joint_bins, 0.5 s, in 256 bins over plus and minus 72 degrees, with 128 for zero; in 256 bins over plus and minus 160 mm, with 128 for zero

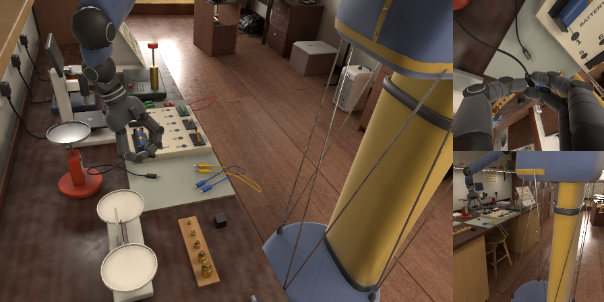R joints 85 15 -122 77 -59 27 -68, 725 -16 866, -39 15 -91, -71 -67 20, 0, tips 0 -14 159, 15 13 161, -15 3 157. Torso joints 893. Base. Camera 733 730 1431, -24 -77 -59, -97 23 9

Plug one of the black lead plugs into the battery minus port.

136 143 119 148 131 118 118 0 128 134 124 128 123 125 128 124 126 129 128 128 128
